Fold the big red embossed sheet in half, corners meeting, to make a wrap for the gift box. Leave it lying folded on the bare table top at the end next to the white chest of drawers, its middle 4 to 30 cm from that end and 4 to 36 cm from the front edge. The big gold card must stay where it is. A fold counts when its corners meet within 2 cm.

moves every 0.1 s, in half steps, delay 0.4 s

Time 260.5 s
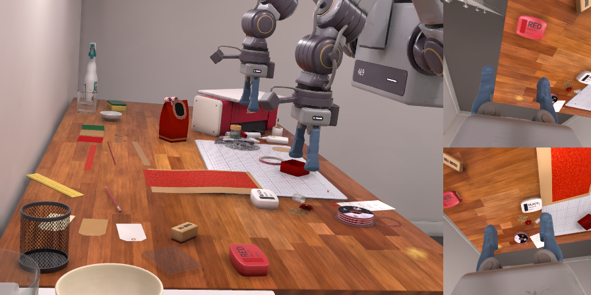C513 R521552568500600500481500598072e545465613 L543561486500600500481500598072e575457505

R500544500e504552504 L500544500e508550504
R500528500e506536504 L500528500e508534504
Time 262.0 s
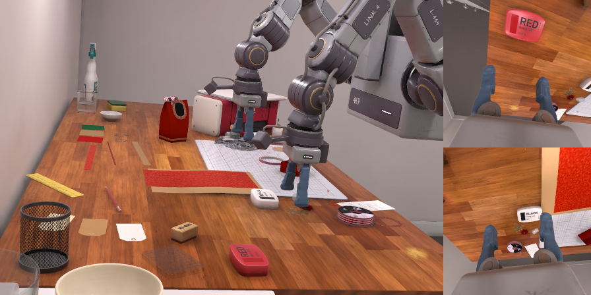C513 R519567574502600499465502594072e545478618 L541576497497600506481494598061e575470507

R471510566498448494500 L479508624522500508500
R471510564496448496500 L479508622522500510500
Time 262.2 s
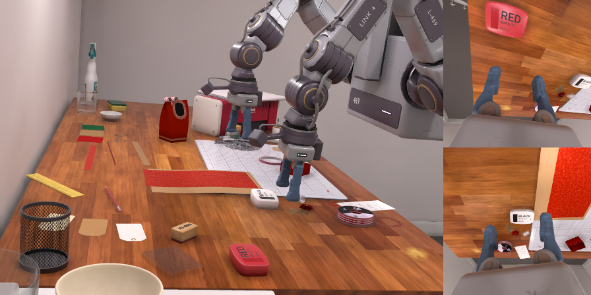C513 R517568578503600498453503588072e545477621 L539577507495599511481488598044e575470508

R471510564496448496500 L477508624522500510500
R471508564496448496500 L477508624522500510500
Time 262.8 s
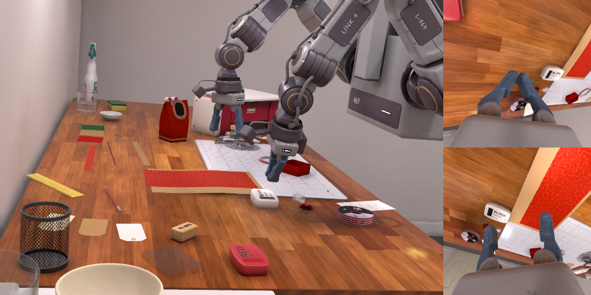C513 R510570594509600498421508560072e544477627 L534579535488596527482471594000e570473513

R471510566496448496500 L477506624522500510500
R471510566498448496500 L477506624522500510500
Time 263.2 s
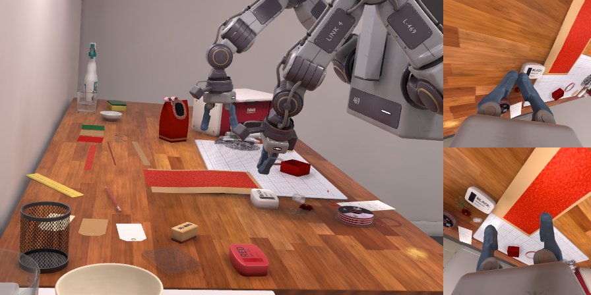C513 R506571604513599499407512535072e543478629 L531581554485591538484460590000e565478519

R471510566496448496500 L479508622522500510500
R473508562496450496500 L479508616522498508500e470552530
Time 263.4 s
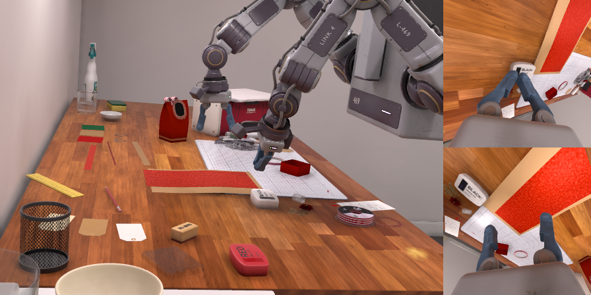C513 R504572609514599499403514521072e543479629 L529581564482589543485455588000e563480522

R482506546498462496500 L483504586516498506500e478540516
L489502550
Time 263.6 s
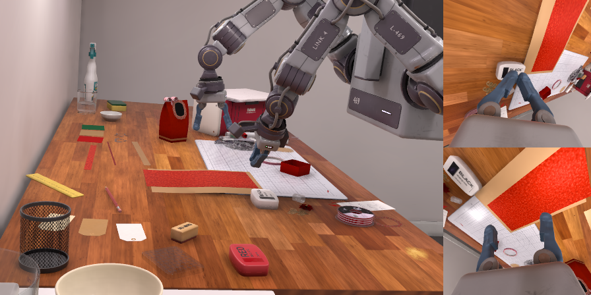C513 R501573614515599501401515507072e542480629 L528582573480586548486450585000e560483525

hold
L498500504502500502500
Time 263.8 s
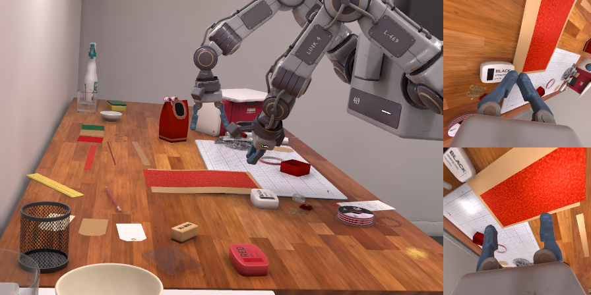C513 R499574619516599502402516493072e541481629 L526582583478582552487444582000e558487529

hold
L500500500
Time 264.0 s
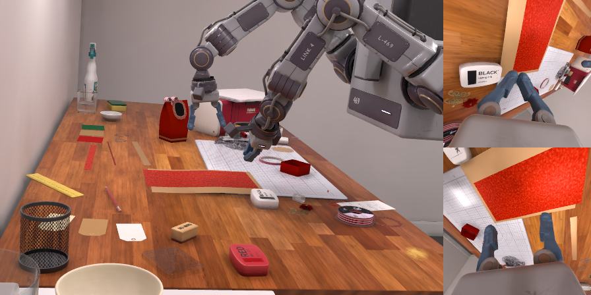C513 R498574623517599503403517482072e540482629 L525583590477580556488441579000e557490529

L500500500
R500506498 L500504504
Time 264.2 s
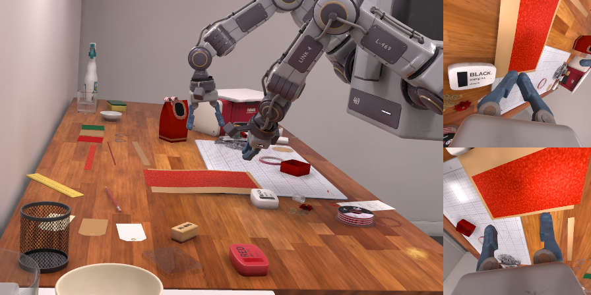C513 R498574624517598503404517480072e540482629 L525583591476579556488440579000e557490529

R498536494 L494526516e484532500
R496572490 L490552530e470566502
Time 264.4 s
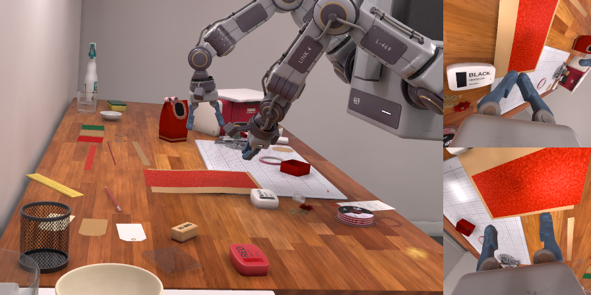C513 R497574624517598504404517480072e540482629 L525583591476579557488440579000e556490529

R496602486 L486574542e462594502
R496614484 L484582546e464606506
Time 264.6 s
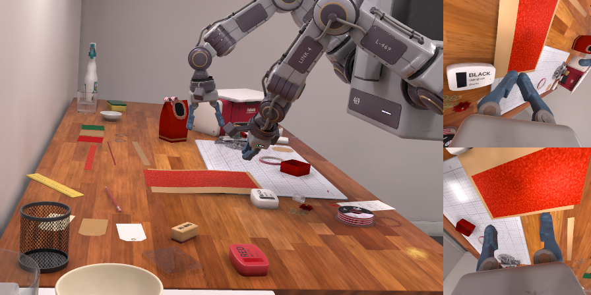C513 R497574624517598504404517480072e540482629 L525583592476579557488439579000e556490529

R496614484 L486580542e472604508
R496608486 L488574536e480598506
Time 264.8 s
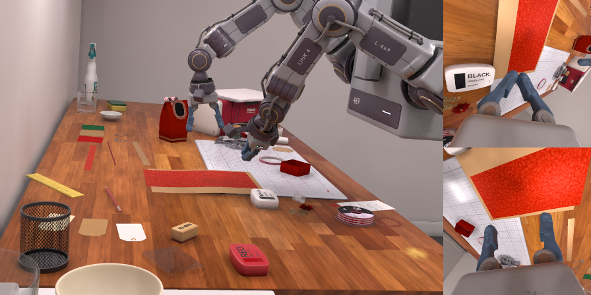C513 R497579623517598504404518480072e538485628 L524586593476579557488439579000e555494529

R498594490 L492564524e488580500
R500578494 L496552516e492568496
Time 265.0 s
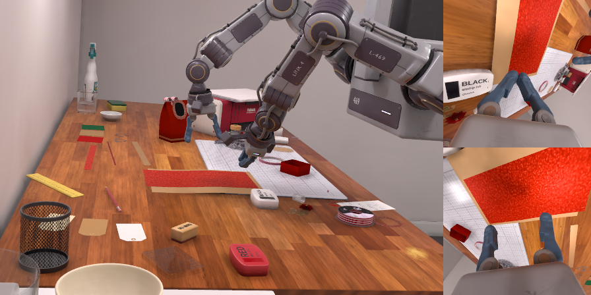C513 R497587622518598504404518480072e535490627 L523592597476579557488440579000e552502530

R500550498 L498534508e496544494
hold
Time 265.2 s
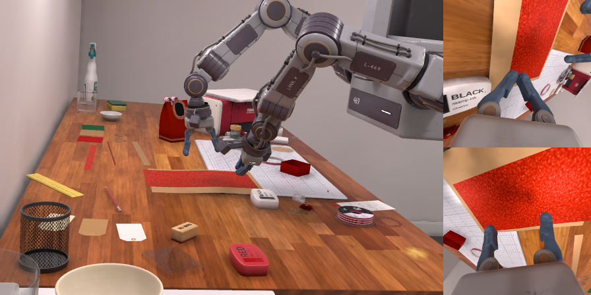C513 R497596621518598504404518480072e532497626 L522598600476579557488440579000e550510530

hold
R498502500
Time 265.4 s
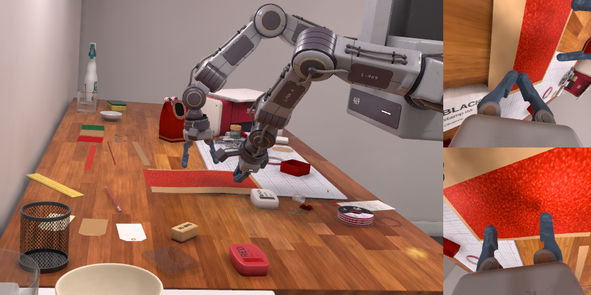C513 R496603620518598504404518480072e530502626 L521603602476579557488439579000e549516530

hold
hold
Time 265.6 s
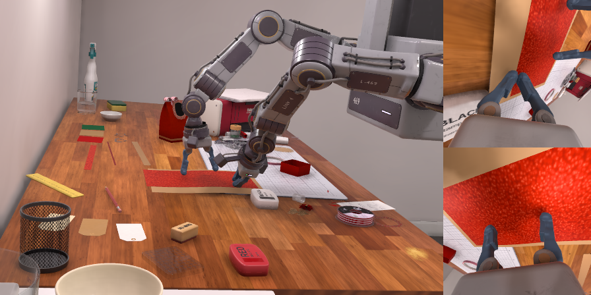C513 R497606620517598504404518480072e529505625 L521605602476579557488439579000e549519530

L500502500
L500504500
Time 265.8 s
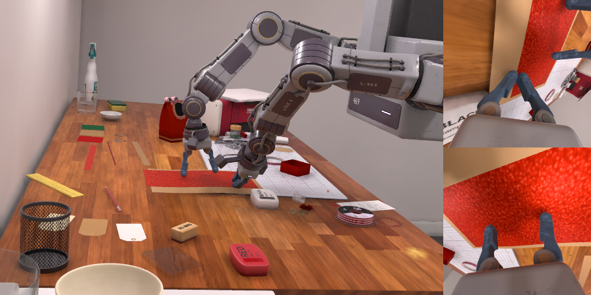C513 R496606620517598504404517480072e529505626 L521605602476579557488439579000e549519530

L500506500
L500506500
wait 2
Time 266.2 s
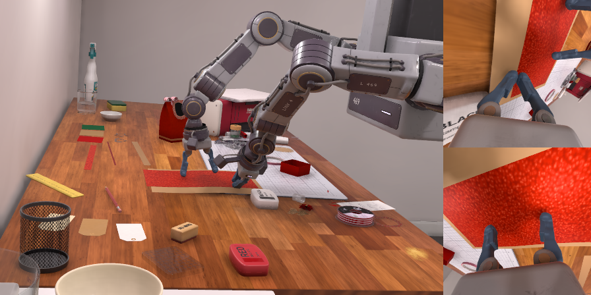C513 R496606620517598504403517480072e529505625 L521605602476579557488439579000e549519530

hold
R500502500
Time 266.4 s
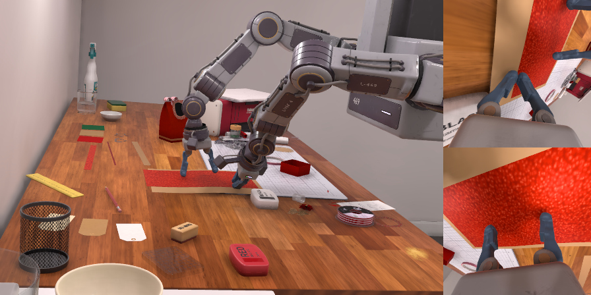C513 R496606620517598504403517480072e529505626 L521606602476579557488439579000e549519530

R500506500 L500504500
R500510500 L500506500
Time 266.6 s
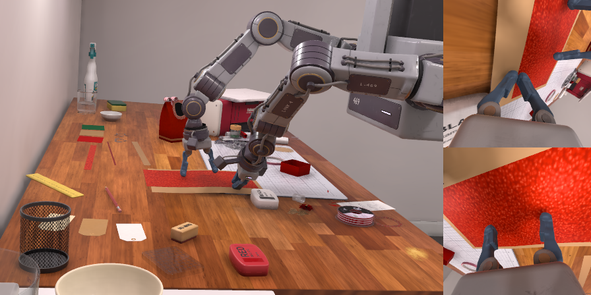C513 R496606620517598504403517480072e529505626 L521606602476579557488439579000e549520530

R500514500 L500508500
R500514500 L500506500
R500516500 L500508500
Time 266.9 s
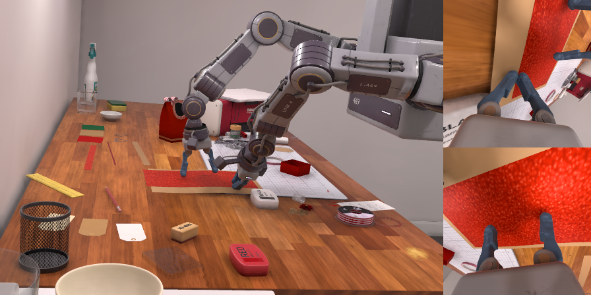C513 R496606620517598504403517480072e529505625 L521606602476579557488439579000e549520530

R500500500
hold
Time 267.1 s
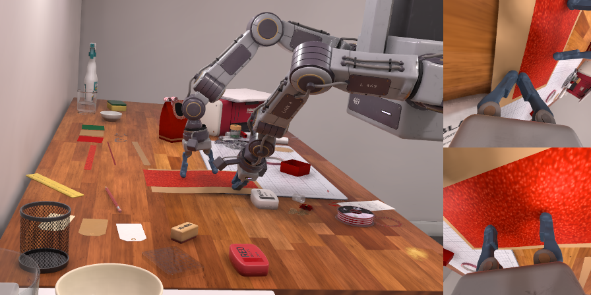C513 R496607620517598504403517480072e529506625 L521607602476579557488439579000e549520530

hold
hold
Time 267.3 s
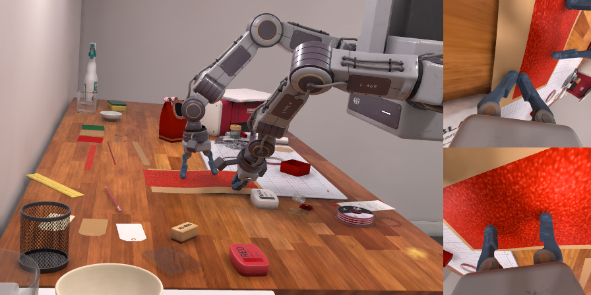C513 R496608620516599503403517480071e529506625 L521607602476579557488439579000e549520530

hold
hold
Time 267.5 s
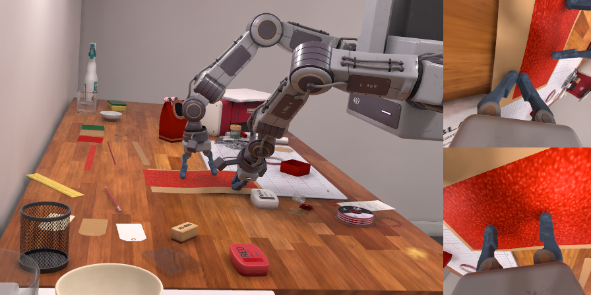C513 R496608620516599503403517480072e529506625 L521607602476578557488439579000e549520530

R502500502
hold
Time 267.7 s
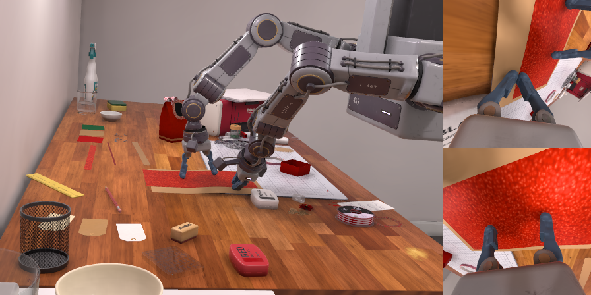C513 R496608620517599504403517480072e529506625 L521607602476578557488439579000e549520530

R500502500
R490502498
R476502494 L500510500
R466504492
R460506492 L500508500
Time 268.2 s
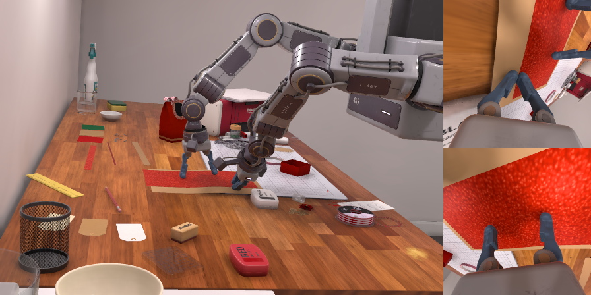C513 R496608620517599504403517480072e529506625 L521607602476578557488439579000e549520530

R458508492500498500500
R458508492
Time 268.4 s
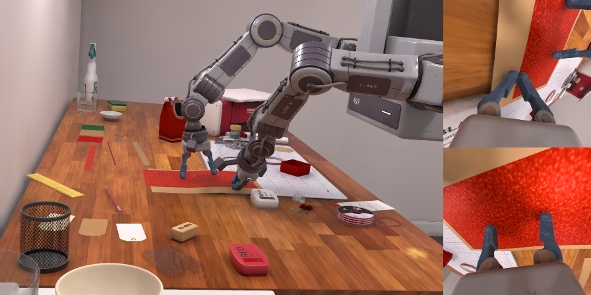C513 R495608620517598504403517480072e529507625 L521607602476578557488439578000e549520530

R462510492498498506500
R468512492496500516500 L504508498
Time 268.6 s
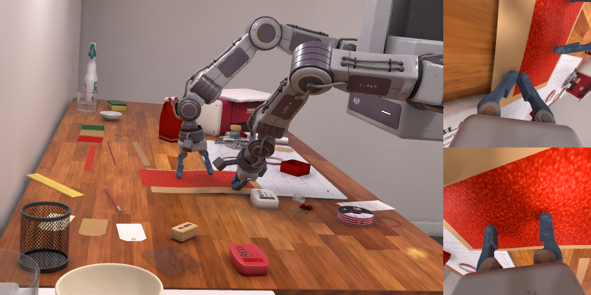C513 R492608619517599504403517480072e528509625 L521607602476578557488439578000e549520530

R472512492494500524500
R476510492494500528500
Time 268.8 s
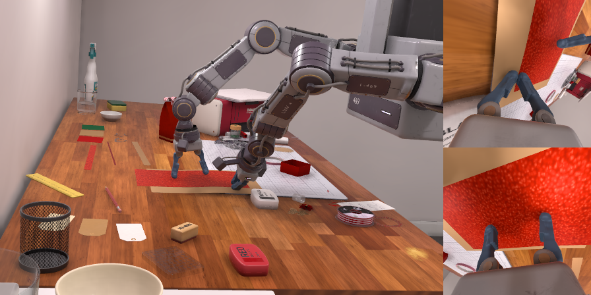C513 R488608619517599504404517480071e528512624 L521607603476578557488439578000e549520530

R484508494496500522500
R492504496
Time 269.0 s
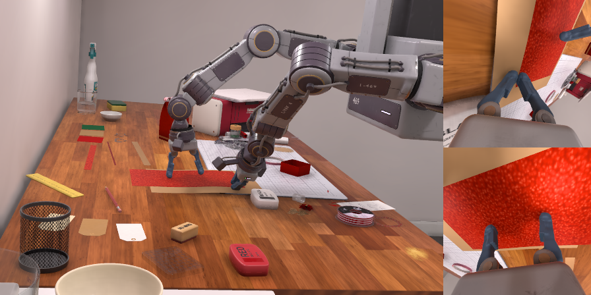C513 R486608618514599503403514479071e528513624 L520607603476578557488439578000e549520530

R498500498498500506500
hold
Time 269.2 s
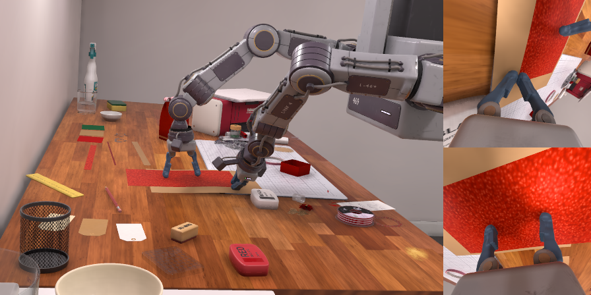C513 R483609618506600501402506479072e528512624 L521607603476578557488439578000e549520530

hold
hold
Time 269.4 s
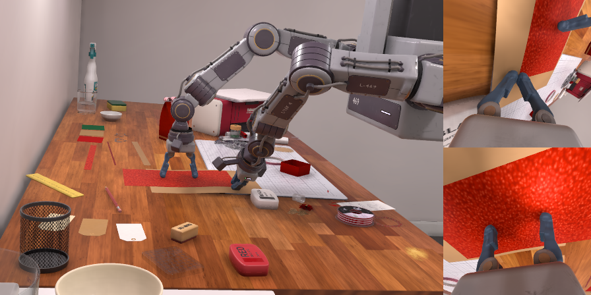C513 R482609617501600500402501479072e528512625 L521607603476578557488439578000e549520530

R502502500
R502506500 L504510498
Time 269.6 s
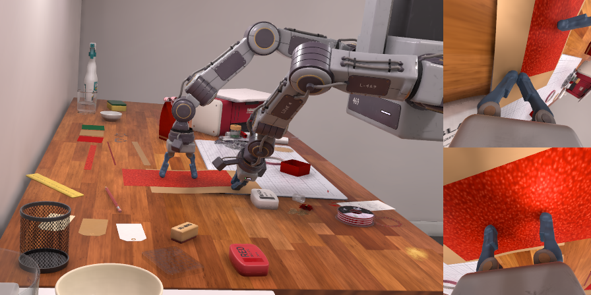C513 R482609617500600500402500479072e528511625 L521607603476578557488439578000e549520530

R502510500
R502510500
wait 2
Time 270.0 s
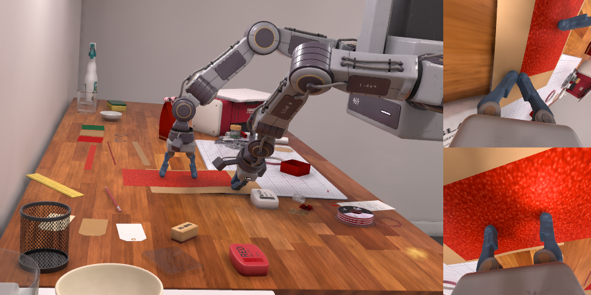C513 R482609617500600500402500479072e528511625 L521607603476578557488439578000e549520530

hold
R502508500500500500490
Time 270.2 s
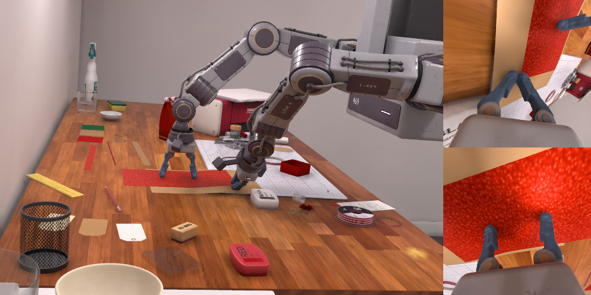C513 R482609617500600500402500479072e528511625 L521607603476578557488439578000e549520530

R502508500500500500490
R502508500500500500490
L504508498
R504506500500500500490
R506508500500500500490
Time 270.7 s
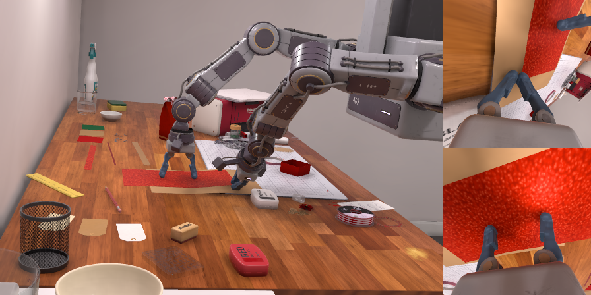C513 R482609617500600500402500479072e528512625 L521607603476578557488439578000e549520530

R506510498500500500490
R504510498500500500490
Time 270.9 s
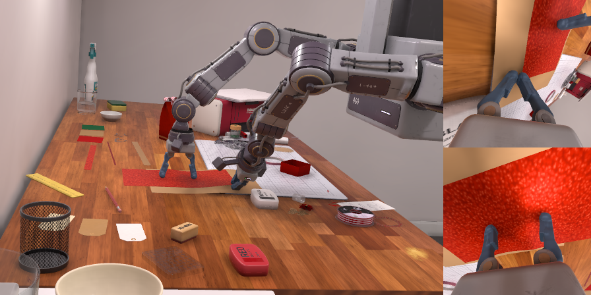C513 R482609617500600500402500479066e528511625 L520607603476578557488439578000e549520530

R504510498500500500490
R504508498500500500490
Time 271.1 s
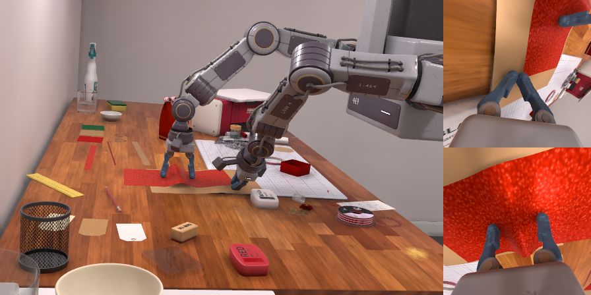C513 R482609617500600500402500479059e528511625 L521607603476578557488439578000e549520530

R506508500500500500490 L504510498
R506510500500500500490
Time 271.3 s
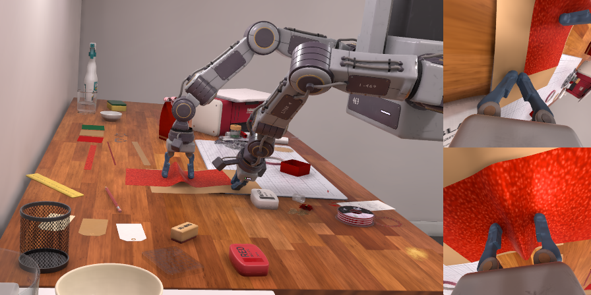C513 R482609617500600500402500479052e528511625 L520607603476578557488439578000e549520530

R504508500500500500490
R504508500500500500490
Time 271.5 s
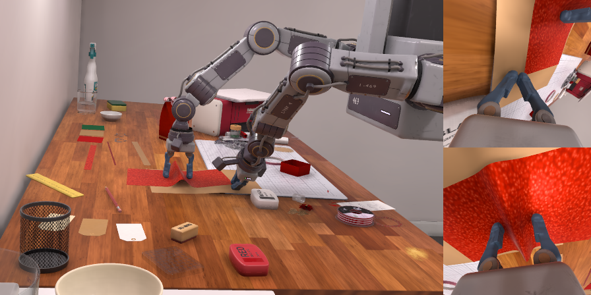C513 R482609617500600500402500479044e528511625 L520607603476578557488439578000e549520530

R504508498500500500490
R504508498500500500490 L504508498
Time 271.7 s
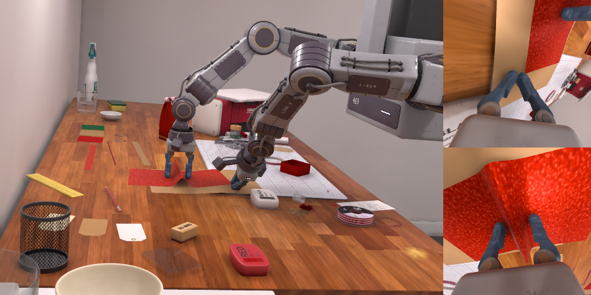C513 R482609617500600500402500479036e528511625 L521607603476578557488439578000e549520530

R504508498500500500490
R504508500500500500491
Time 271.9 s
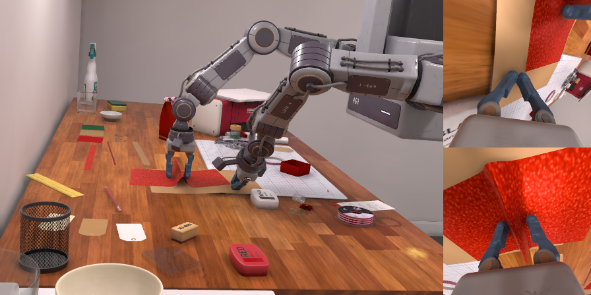C513 R482609617500600500402500479027e528511625 L521607603476578557488439578000e549520530

hold
R504508500500500500497
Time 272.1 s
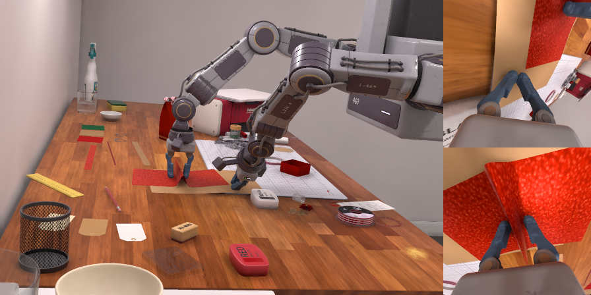C513 R482609617500600500402500479019e528511625 L521607603476578557488439578000e549520530

L504510498
R502508498
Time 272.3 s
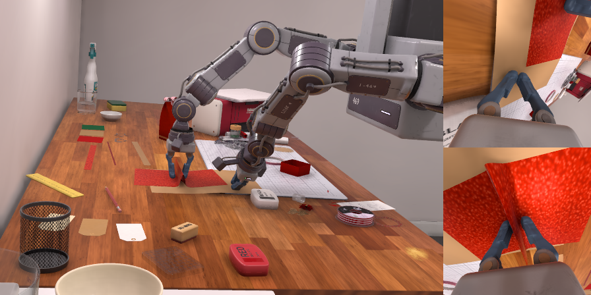C513 R482609617500600500402500479010e528511625 L521607603476578557488439578000e549520530

R502508498500500498505
hold
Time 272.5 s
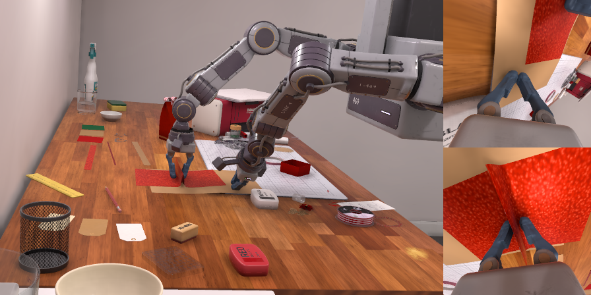C513 R482609617500600500402500479005e528511625 L521607603476578557488439578000e549520530

hold
R504508500500500500500
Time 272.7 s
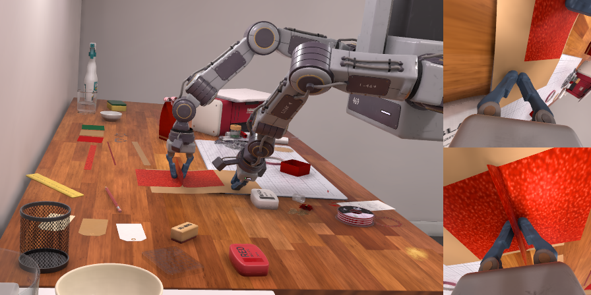C513 R482609617500600500402500479004e528511625 L521607603476578557488439578000e549520530

hold
hold
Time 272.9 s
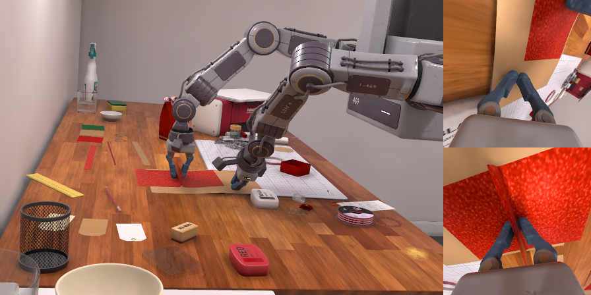C513 R482609617500600500402500479004e528512625 L521607603476578557488439578000e549520530

hold
hold
